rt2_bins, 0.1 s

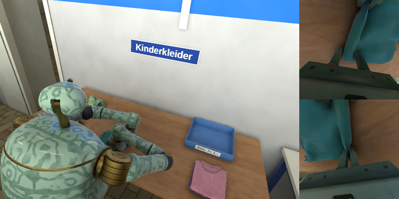R 368 -38 820, 5 23 -97, -5 -97 -23, 9. L 489 -53 820, -3 22 -97, 7 97 22, 42. Base. Camera -248 -497 1665, 80 32 -51, 41 -91 6

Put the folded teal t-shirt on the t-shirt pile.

0 128 128 128 128 128 128 243 128 128 128 128 128 128 159 128 128 128
